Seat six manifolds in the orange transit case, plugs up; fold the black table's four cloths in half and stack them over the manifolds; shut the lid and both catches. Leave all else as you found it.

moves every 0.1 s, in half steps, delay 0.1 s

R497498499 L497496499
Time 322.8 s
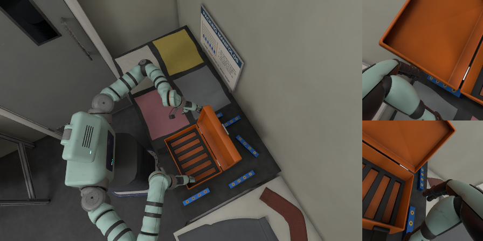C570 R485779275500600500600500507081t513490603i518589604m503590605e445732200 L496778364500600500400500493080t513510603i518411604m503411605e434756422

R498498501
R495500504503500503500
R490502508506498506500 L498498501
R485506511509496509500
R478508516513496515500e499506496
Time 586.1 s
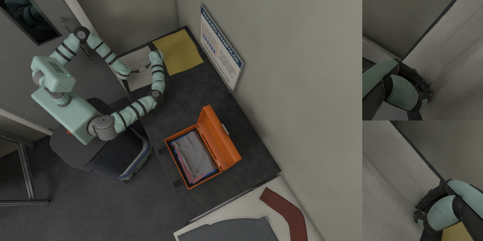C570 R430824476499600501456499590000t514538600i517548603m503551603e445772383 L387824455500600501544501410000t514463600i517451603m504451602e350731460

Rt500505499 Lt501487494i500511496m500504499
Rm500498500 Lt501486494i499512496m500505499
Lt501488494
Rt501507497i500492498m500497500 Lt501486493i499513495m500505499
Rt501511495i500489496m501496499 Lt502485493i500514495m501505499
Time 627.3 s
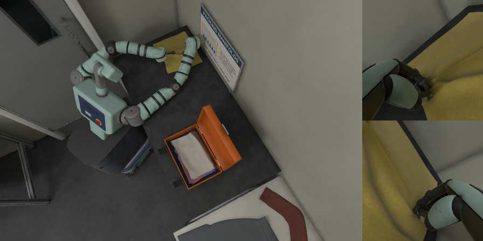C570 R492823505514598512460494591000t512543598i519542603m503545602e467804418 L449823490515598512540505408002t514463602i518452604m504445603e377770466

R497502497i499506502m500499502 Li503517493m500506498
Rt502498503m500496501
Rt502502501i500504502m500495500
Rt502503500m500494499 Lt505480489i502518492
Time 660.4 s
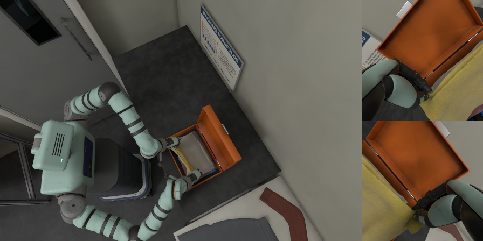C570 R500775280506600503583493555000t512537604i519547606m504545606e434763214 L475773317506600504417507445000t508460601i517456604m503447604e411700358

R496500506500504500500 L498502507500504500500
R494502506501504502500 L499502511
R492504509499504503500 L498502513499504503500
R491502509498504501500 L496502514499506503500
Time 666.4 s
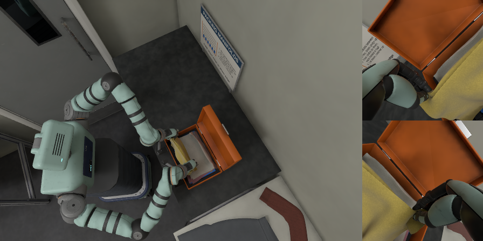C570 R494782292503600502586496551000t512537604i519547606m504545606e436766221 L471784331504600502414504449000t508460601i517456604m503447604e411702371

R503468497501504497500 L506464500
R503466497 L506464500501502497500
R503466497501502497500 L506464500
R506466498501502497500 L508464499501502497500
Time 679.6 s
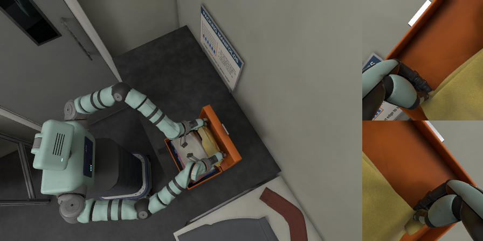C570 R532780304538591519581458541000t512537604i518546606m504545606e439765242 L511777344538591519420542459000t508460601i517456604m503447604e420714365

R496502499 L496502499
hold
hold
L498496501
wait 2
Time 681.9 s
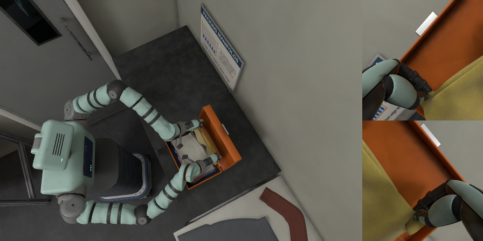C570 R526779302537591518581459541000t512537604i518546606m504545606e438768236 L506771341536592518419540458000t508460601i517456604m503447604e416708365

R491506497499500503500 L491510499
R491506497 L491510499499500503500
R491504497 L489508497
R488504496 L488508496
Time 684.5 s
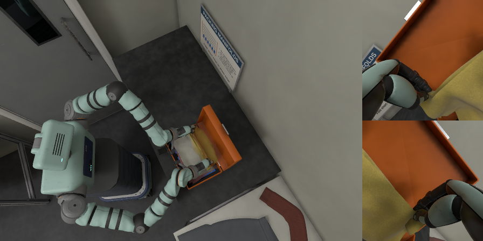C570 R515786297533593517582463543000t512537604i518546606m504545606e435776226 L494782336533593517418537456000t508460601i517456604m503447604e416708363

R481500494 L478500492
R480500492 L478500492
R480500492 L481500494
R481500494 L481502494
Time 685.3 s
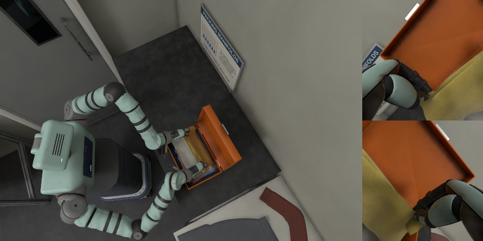C570 R508788293533593518582462544000t512537604i518546606m504545606e432778219 L487783332533593517418538456000t508460601i517456604m503447604e415705361

R483504493 L481504494500498500500
R484504495 L482506496
R484504495 L482506496
R484506495500498500500 L482506496
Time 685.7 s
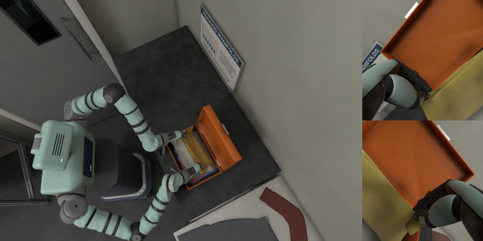C570 R505789292533593518581462545000t512537604i518546606m504545606e430780216 L483785331533593518419538456000t508460601i517456604m503447604e415705359

R484506495 L481508494500498500500
R484504495 L483508493
R485504494 L485506494
R489502497 L489504497
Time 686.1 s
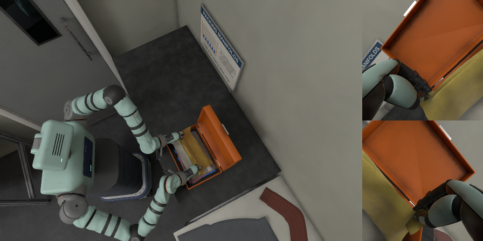C570 R501791290533593518581462545000t512537604i518546606m504545606e428782214 L480787329533593518419538455000t508460601i517456604m503447604e415705357

L491502499
R496498501
hold
hold
L496498501
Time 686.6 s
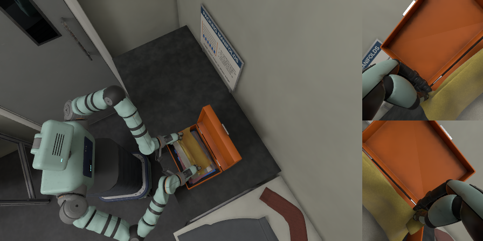C570 R501792290533593518581462545000t512537604i518546606m504545606e428782213 L479788329533593518419538455000t508460601i517456604m503447604e415705356

R497498499500498500500 L496500501502500499500
R497502497501498497500 L497504499
R498504494 L498506494501498497500
R497504492501500497500 L498508494501498496500
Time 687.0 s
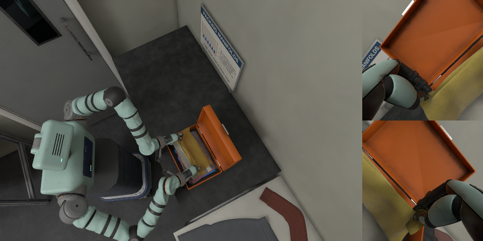C570 R500793289534592519580461546000t512537604i518546606m504545606e427783212 L478789328533592519419538455000t508460601i517456604m503447604e415706355

R497504492501500497500 L498508494501500496500
R498504494501500497500 L498508494503500497500
R498504494503500497500 L499508496503500497500
R498504494 L499510496
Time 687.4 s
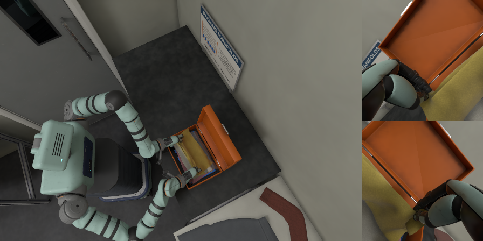C570 R501794288535591520579459545000t512537604i518546606m504545606e426784211 L479792327536591521421541455000t508460601i517456604m503447604e416708352

R497506497501500496500 L497510497501500497500
R497506499 L497510497501500497500
R497506499501498497500 L496510499501500497500
R497506499 L496510499
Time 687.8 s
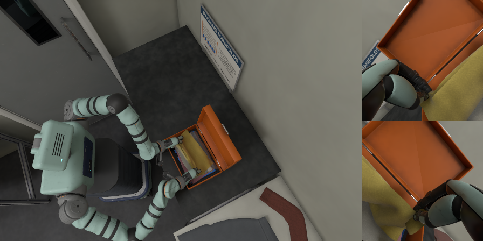C570 R501796287537590521578457545000t512537604i518546606m504545606e424786209 L479794326537590522421543456000t508460601i517456604m503447604e417710349

R498506501501500497500 L496510499501498497500
R498506501501500497500 L496510499501498496500
R498506501501498497500 L496508499
R498502501 L496506501
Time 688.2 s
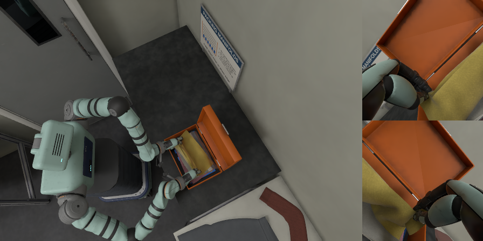C570 R501798286539589523577455545000t512537604i518546606m504545606e423788209 L478797325539589523423545455000t508460601i517456604m503447604e418712347

R496500501
L498500501
L498498501
R498496501
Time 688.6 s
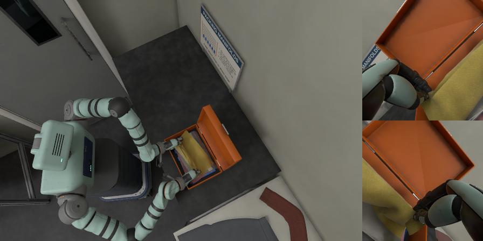C570 R501799286539589523577455545000t512537604i518546606m504545606e422788209 L478798325539589523423545455000t508460601i517456604m503447604e419713347

hold
hold
R497492503 L497494503
R497488503499502503500 L497490503
R498482501 L497484503499500503500
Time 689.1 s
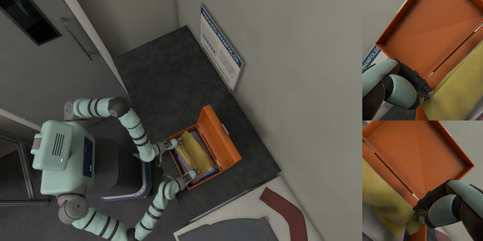C570 R501798286539589523577455545000t512537604i518546606m504545606e422788209 L478798325539589523423545455000t508460601i517456604m503447604e418713347

R498476501497502503500 L499478503497500505500
R496470501496502508500 L499472503496500508500
R496466501494502508500 L497468503494502508500
R496466501494500508500 L497466503494502508500
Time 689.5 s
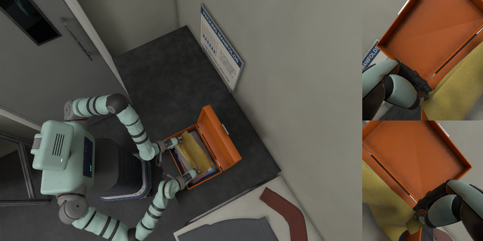C570 R501793286535591520580460545000t512537604i518546606m504545606e425785209 L478793325535591521421541455000t508460601i517456604m503447604e417710349

R494466502496500508500 L497466503496500508500
R494464500496502508500 L494468502496502508500
R491466499494502508500 L494468500494502508500
R489466497494502508500 L491468497494502508500
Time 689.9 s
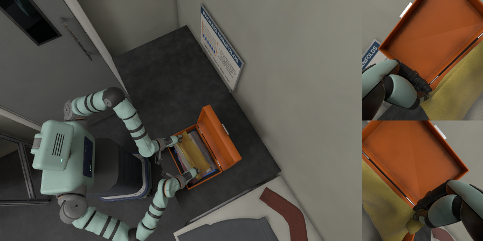C570 R500787286530594517582466546000t512537604i518546606m504545606e428779210 L478787325529594517418534454000t508460601i517456604m503447604e415705354

R486466496494502508500 L489466497495502510500
R484466495495502510500 L487466498495502510500
R484466495495502510500 L487468498494502508500
R486466496494502508500 L489468497494502508500
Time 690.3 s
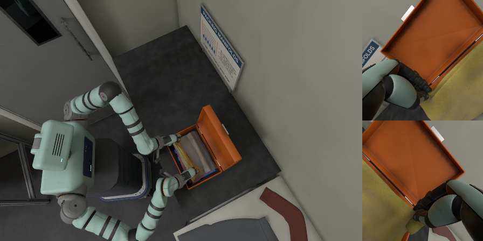C570 R497780285523597512585474545000t512537604i518546606m504545606e430772210 L475780324523597513415526454000t508460601i517456604m503447604e412701359

R485468494494502508500 L488468496495502510500
R483472493495502510500 L484472497497502509500
R481474494496502508500 L482476496496502508500
R477480493496500508500 L478480492496500508500
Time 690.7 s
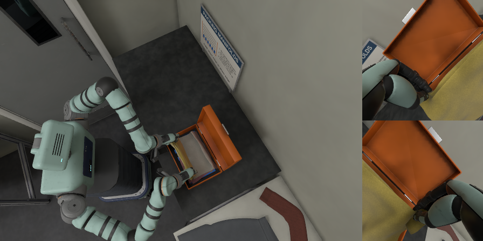C570 R493774283516598508587481545000t512537604i518546606m504545606e432766210 L473774323517598509413519455000t508460601i517456604m503447604e409698362

R474484492496500508500 L476486491498500507500
R475488489497500505500t502512495i498489496 L475490489497500505500
R473490488497500505500t502511495 L473490490496500506500
R473490488496500506500t502511496 L473490490496500506500i499515493
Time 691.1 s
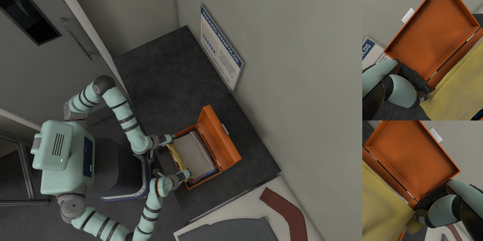C570 R488772280512599506588486545000t512537604i518546606m504545606e431762208 L468772320512599507412514455000t508460601i517456604m503447604e407696363

R473490490496500506500t503513495m500495497 L473490490497500505500
R473492490498500507500t503516493i499487494m500494496 L473492490497500505500t508481490
R474494492498500507500t503514494i499487495m500494497 L474496492497500505500
R478496491497500505500t503516493i499486494 L476498491497500505500
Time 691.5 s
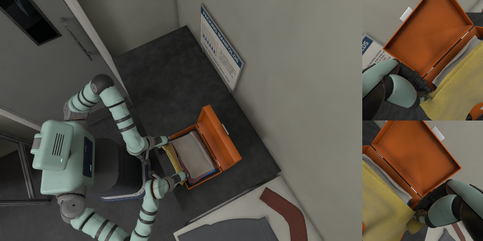C570 R483771278508600504589491545000t511537604i518546606m503545605e430759204 L462771318508600504411509454000t508460601i518457604m504447604e406694364

R478500491497500505500t503511496i499489496m501495498 L478498491497500505500t508480489
R480502492497500505500 L480502492497500505500
R483504493 L484506495
R486506496499500503500t502512495 L486508496499500503500
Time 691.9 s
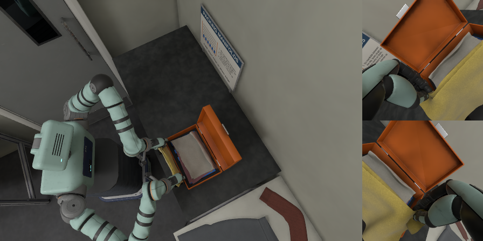C570 R478771276504600503589495545000t512537604i519546606m503545606e429758201 L458771315505600503411505454000t508460601i518457604m504447604e405694363

R491508497497500503500 L489508497499500504500
R494510500 L492510501
R496512501499500503500 L496512501497500503500
R496512501499500503500 L499514503
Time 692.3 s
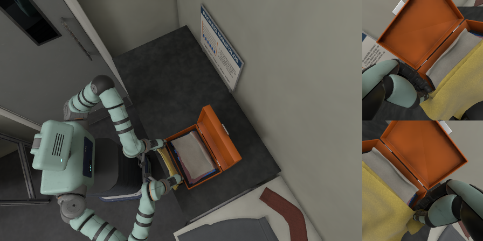C570 R477774275503600501589497545000t512537604i519546606m503545606e428758200 L456774315502600502411503454000t508460601i518457604m504447604e406694363

R498512501499500503500 L499514503
R498512501499500503500 L496512501498500501500
R496510501 L496508501499500503500
R497504503 L497504503
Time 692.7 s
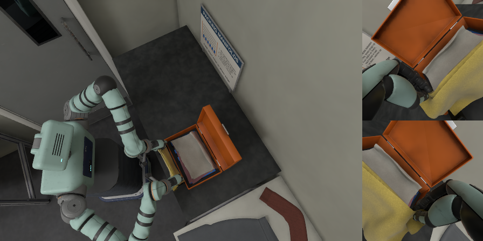C570 R477778275501600500589499545000t512537604i519546606m503545606e428760200 L456778315501600501411501454000t508460601i518457604m504447604e408696363

R499502503 L497502503
hold
hold
L498498501
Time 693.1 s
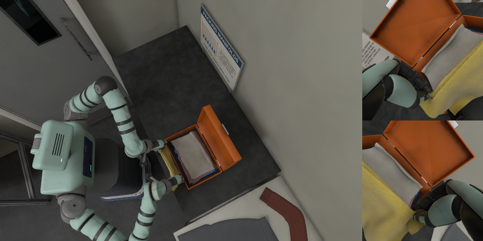C570 R477779275501600500589499545000t512537604i519546606m503545606e427761200 L456778315500600501411500454000t508460601i518457604m504447604e408697363

hold
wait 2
R499498503 L499498503
R499498504499498503500 L501500504
R504502507 L504502507498500501500
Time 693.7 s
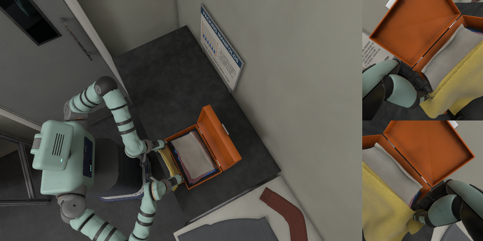C570 R477779275501600500589499545000t512537604i519546606m503545606e427761200 L456779315500600501411500454000t508460601i518457604m504447604e409697363

R507504508498500501500 L509504508
R509504508498500501500 L511506509499500503500
R509504508499500503500 L509506509
R511504509 L509506509498500501500
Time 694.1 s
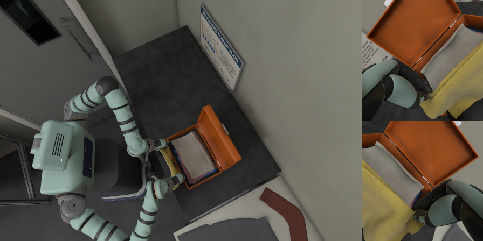C570 R479780276499600499589501546000t512537604i519546606m503545606e429761202 L459780316499600500411499454000t508460601i518457604m504447604e410699364

R511502509498500501500 L511504509498500501500
R511502509 L514502510499500503500
R514500510499500503500 L514500510499500503500
R514500510 L514500510498500501500
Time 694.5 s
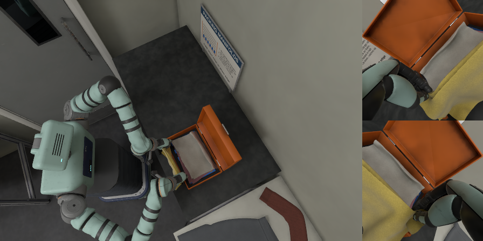C570 R482781277497600498589503546000t512537604i519546606m503545606e430762205 L462782317497600499411497454000t508460601i518457604m504447604e411701365

R514500510 L514500510498500501500
R514500510498500501500 L514500510499500503500
R514500510 L514502510
R514502510 L514502510
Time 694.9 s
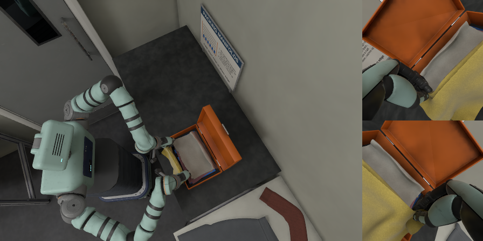C570 R486782280496600497589505546000t512537604i519546606m503545606e432762209 L465782319496600498411495454000t508460601i518457604m504447604e412702367

R514502510501500502500 L516500509498500501500
R516500509 L516502511
R516500511 L515502512
R516502509 L515502512500500500500
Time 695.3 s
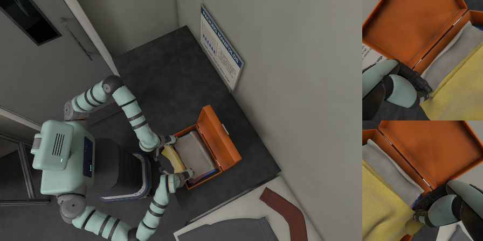C570 R489783281494600497588506546000t512537604i519546606m503545606e434762213 L469783321495600497411494454000t508460601i518457604m504447604e413704368

R516502509498500501500 L514502510
R514502510 L516502509498500501500
R514502510 L516504509
R514502510500502500500 L514504510
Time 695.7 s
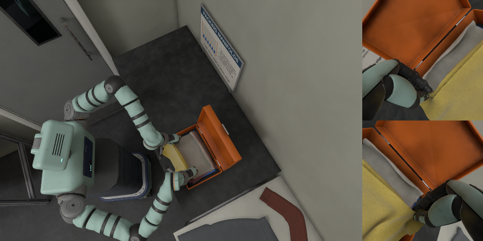C570 R494785283493600496588508546000t512537604i519546606m503545606e435762217 L473785323494600497411493454000t508460601i518457604m504447604e415706369

R514504510 L514504510501500502500
R514506510498500501500 L514506510499500503500
R513506508 L514508510
R513506508498500501500 L514506510498500501500m500509497
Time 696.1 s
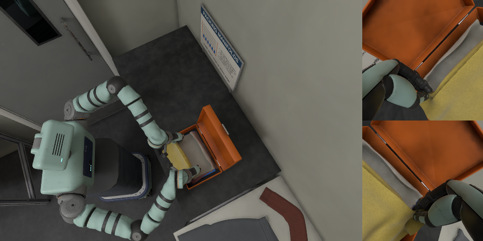C570 R497786286492600496589509546000t512537604i519546606m503545606e437762221 L477786325492600496412491454000t508460601i518457604m504447604e416709370

R514506510 L514506510
R513506508501500502500 L514506510i498515492
R511504507 L511506507501500502500
R508502506498500501500 L506502506
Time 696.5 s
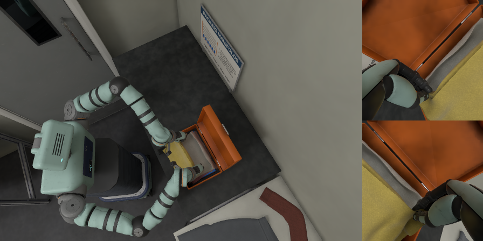C570 R501788287491599495588510546000t512537604i519546606m503545606e438763225 L481788327492600495412491454000t508460601i518457604m503447605e417711370

R505500503 L504500505
R501498502 Lt507480489
L498498501i497513493
R496496501
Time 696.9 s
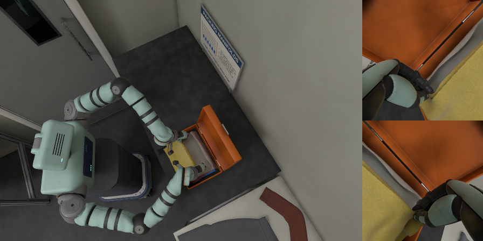C570 R503789288490599495588511546000t512537604i519546606m503545606e438762227 L482789328491599496412490454000t509460601i519459604m503447605e418712370

hold
hold
hold
hold
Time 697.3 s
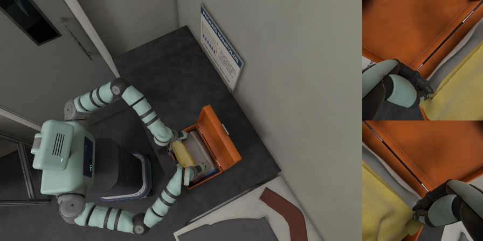C570 R503789288490599495588511546000t512537604i519546606m503545606e438762227 L482789328491599496412490454000t509459601i519458604m503447605e418713370

hold
hold
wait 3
R500498500 L499498503498500501500
R503502503 L501502502
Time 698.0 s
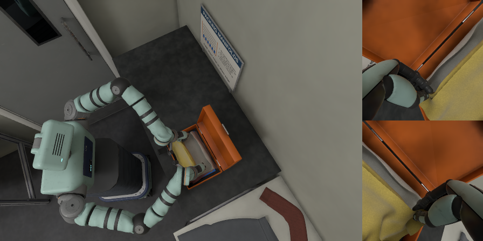C570 R503789288490599495588511546000t512537604i519546606m503545606e438762227 L482789328491599496412490454000t509459601i519458604m503447605e418713370

R506506506500498500500 L504506505
R508508506 L506508506500498500500
R511508507500498500500 L506508506498498501500
R511510509500496500500 L506510506498498501500
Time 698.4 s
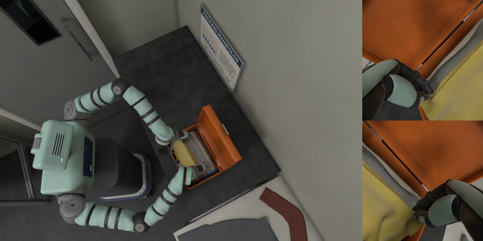C570 R504791289490599495588511546000t512537604i519546606m503545606e439763229 L484791329490599495412489454000t509459601i519458604m503447605e419714370

R511510509 L509510508
R513510506500498500500 L509510508500498500500
R511510507500496500500 L506510506500496500500
R511510507 L506512506500496500500
